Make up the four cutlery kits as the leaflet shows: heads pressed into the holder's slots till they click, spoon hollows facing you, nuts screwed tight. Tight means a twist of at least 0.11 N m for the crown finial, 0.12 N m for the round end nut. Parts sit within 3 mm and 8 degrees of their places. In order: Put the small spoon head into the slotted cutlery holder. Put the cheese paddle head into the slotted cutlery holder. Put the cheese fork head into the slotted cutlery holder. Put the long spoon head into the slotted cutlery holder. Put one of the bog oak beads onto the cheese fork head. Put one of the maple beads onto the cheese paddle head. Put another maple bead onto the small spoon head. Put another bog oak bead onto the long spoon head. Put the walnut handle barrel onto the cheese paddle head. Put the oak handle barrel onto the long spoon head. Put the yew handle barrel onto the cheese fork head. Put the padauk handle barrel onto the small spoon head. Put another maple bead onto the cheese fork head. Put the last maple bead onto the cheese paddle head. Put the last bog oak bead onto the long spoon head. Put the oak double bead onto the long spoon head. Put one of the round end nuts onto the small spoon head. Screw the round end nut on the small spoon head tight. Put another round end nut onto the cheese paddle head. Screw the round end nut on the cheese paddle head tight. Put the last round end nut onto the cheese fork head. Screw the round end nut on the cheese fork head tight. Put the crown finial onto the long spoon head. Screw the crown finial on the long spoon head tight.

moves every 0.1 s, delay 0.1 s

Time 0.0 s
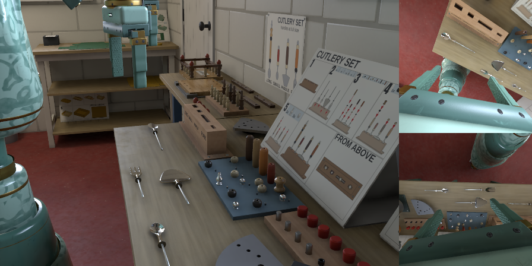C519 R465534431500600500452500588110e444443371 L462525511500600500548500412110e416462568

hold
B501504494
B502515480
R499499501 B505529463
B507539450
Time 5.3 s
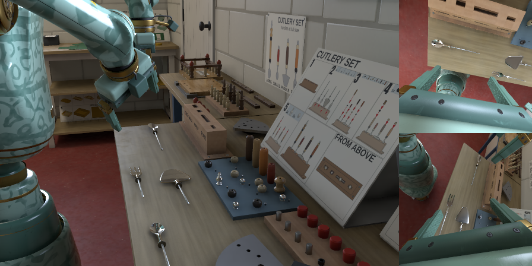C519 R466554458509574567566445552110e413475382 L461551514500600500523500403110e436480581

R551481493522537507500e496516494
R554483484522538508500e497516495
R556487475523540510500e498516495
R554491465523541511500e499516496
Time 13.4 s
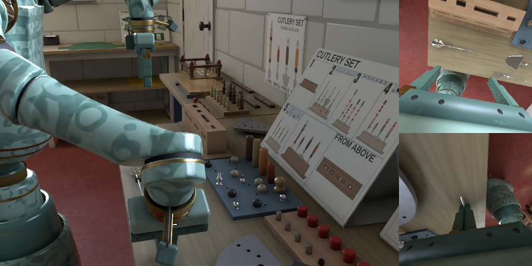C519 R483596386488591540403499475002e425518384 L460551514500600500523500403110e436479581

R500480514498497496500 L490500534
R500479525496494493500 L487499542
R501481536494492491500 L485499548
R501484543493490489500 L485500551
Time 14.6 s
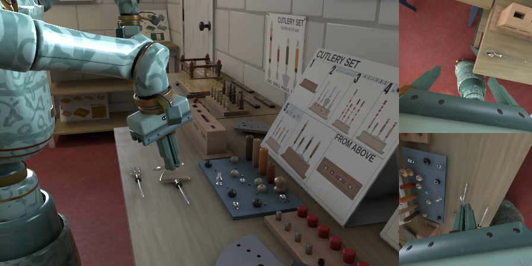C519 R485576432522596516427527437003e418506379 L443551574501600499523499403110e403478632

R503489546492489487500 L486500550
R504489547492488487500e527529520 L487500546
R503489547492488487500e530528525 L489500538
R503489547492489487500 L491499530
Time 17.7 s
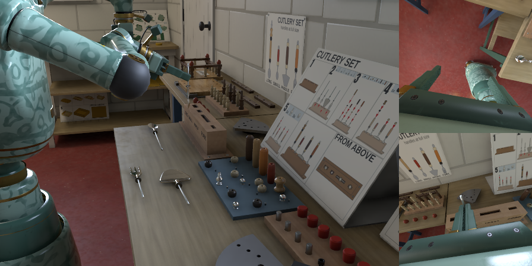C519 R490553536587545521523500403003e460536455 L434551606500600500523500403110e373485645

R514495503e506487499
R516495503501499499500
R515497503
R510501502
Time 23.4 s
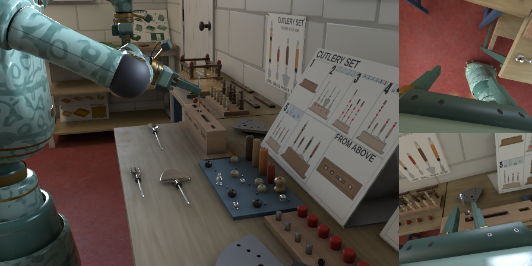C519 R496563538587544522524501403028e461536454 L434551606500600500523500403110e373485645

R476499485502503504500
R482502477504507507500
R490505471506510510500
R496507468507511512500
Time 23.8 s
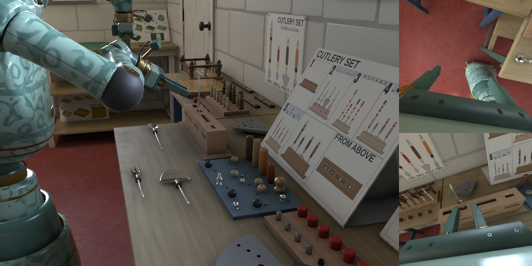C519 R488563530584551518517508402028e457541450 L434551606500600500523500403110e373485645

R500508468508511512500
R500509468508512513500
R500509468507512513500e493503477
R500508469507511513500
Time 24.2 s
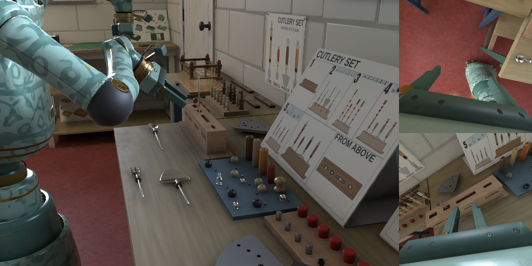C519 R487567516575565512497521402028e453546439 L434551606500600500523500403110e373485645

R500507469508511513500
R499508469508512513500
R499508470507512512500
R499508470507511512500
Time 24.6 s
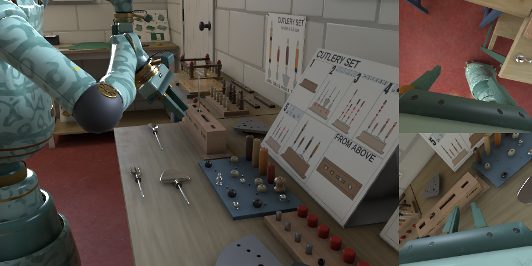C519 R488571502562578508476529407028e450545428 L434551606500600500523500403110e373485645

R499507469507511513500
R499507470507511513500
R499507471507511513500
R499506470508511513500
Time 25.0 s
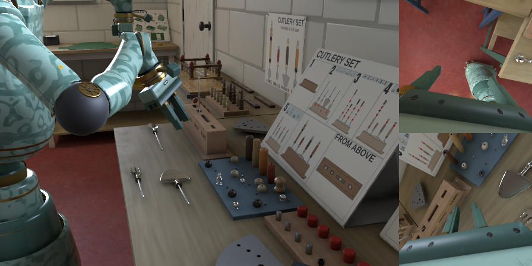C519 R488574489548588508455532417028e447542416 L434551606500600500523500403110e373485645

R499506470508511513500
R499506471507511513500
R499507471507511513500
R499506471508511513500
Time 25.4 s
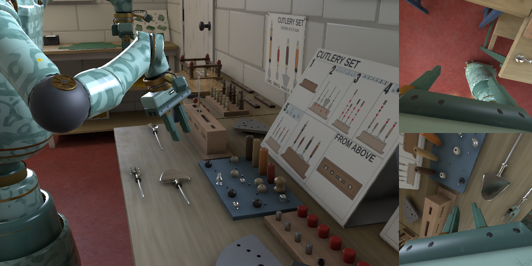C519 R487577476530595512435530430028e441537405 L434551606500600500523500403110e373485645

R498506471508511513500
R499505472507511512500
R499506472507511513500
R499505472508511513500
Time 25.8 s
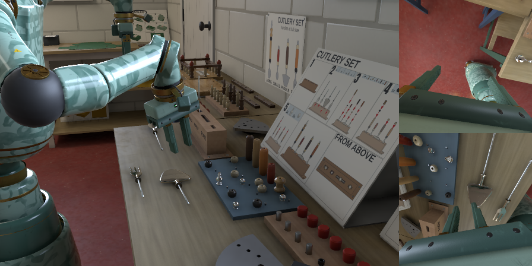C519 R487580463514597519419522445028e435531396 L434551606500600500523500403110e373485645

R499505471508511513500
R499505471507511513500
R500505472507511512500
R500505474507510511500
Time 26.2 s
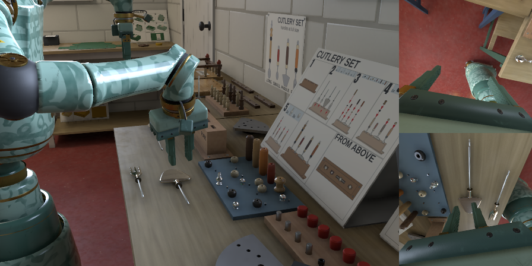C519 R487583450499596529408510462028e431527390 L434551606500600500523500403110e373485645

R499506476507509511500
R499508481505507509500
R500509487503505506500
R500510493502503503500
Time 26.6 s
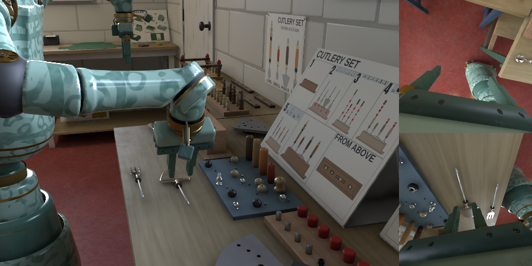C519 R487586440489592538403499474028e429525388 L434551606500600500523500403110e373485645

R499511498
R499507500
hold
hold
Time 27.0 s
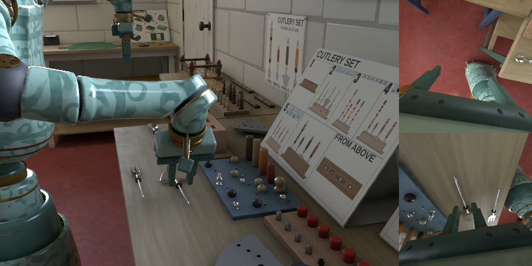C519 R487590439488591540403497476028e428527388 L434551606500600500523500403110e373485645

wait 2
R500501500
R500503500
R500504501
R500505501
R500505501500500499500
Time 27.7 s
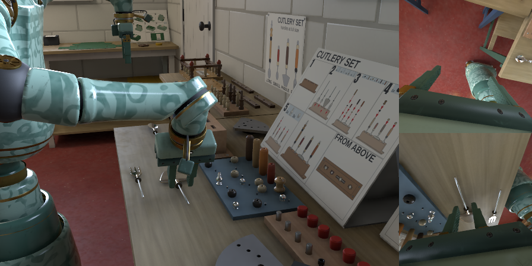C519 R487591440488591540403497476028e428527389 L434551606500600500523500403110e374485645

R500505500
R500505500
R500505500
R500504500
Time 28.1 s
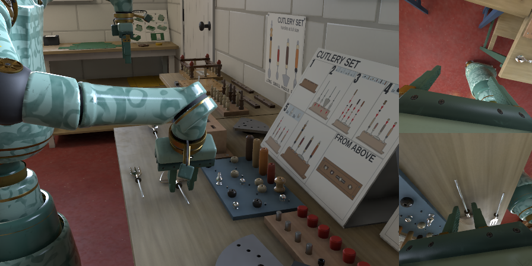C519 R487594440488591540403498476028e428529389 L434551606500600500523500403110e374485645

R500503500
hold
R499501500
R499502500
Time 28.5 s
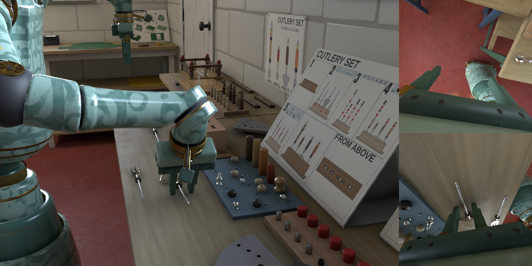C519 R488595440488591540403498476028e428529390 L434551606500600500523500403110e374485645

R500502500
R500501500
R500500500
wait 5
R500500500500500500472
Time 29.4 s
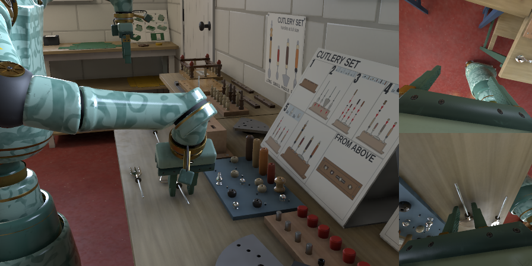C519 R487596440488591540403498476028e428530390 L434551606500600500523500403110e374485645

hold
hold
hold
R499499500
R499493500
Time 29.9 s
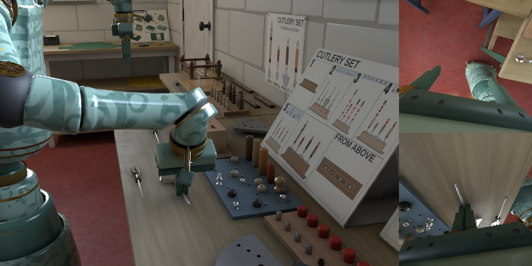C519 R488596440489591540403498476003e428530390 L434551606500600500523500403110e374485645

R500486500
R500480505499498497500
R500478511497495494500
R501480516494492491500
